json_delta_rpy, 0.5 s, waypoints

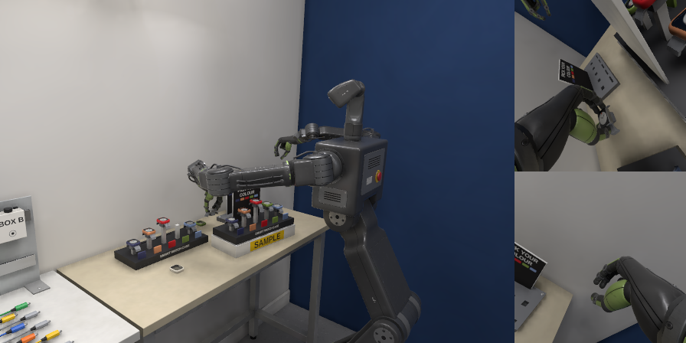R 538 -311 287, 38 0 -93, 93 0 38, 16, tips 15 31 125, 24 62 125, 6 62 125, -10 40 66, -22 39 59. L 572 159 111, 21 -1 -98, 3 100 0, 34, tips 15 -22 124, 24 -72 126, 6 -70 125, -10 -43 56, -22 -42 51. Base. Camera -523 1310 657, 58 -78 -23, -80 -60 3

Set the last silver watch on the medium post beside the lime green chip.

{"right": {"position": {"x": 0.1, "y": 0.5, "z": 0.1}, "grip": 0.17, "thumb": {"thumb_x": 0.1, "thumb_y": -0.1, "thumb_z": 0.0}, "index": {"index_x": 0.0, "index_y": -0.4, "index_z": -0.1}, "middle": {"middle_x": 0.0, "middle_y": 0.1, "middle_z": 0.1}, "ring": {"ring_x": 0.0, "ring_y": 0.0, "ring_z": -0.1}, "little": {"little_x": 0.2, "little_y": -0.1, "little_z": 0.0}}, "left": {"position": {"x": 2.7, "y": 56.6, "z": 26.9}, "rotation": {"roll": 0.0, "pitch": 0.4, "yaw": 31.7}, "grip": 0.20, "thumb": {"thumb_x": 1.3, "thumb_y": -12.1, "thumb_z": -2.7}, "index": {"index_x": -1.0, "index_y": 8.0, "index_z": -1.5}, "middle": {"middle_x": 0.0, "middle_y": 2.4, "middle_z": -0.9}, "ring": {"ring_x": -0.1, "ring_y": -0.3, "ring_z": -0.2}, "little": {"little_x": 0.3, "little_y": 0.0, "little_z": -0.1}}, "base": {"forward": 0.0, "left": 0.2, "turn_left": 0.0}}
